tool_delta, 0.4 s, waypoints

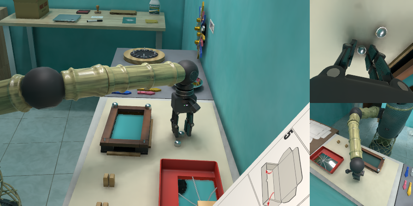R 122 652 1074, 0 100 0, -97 0 -23, 36. Base. Camera 694, 2 45 89, 100 -3 0

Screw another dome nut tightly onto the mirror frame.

R501500504501500500480
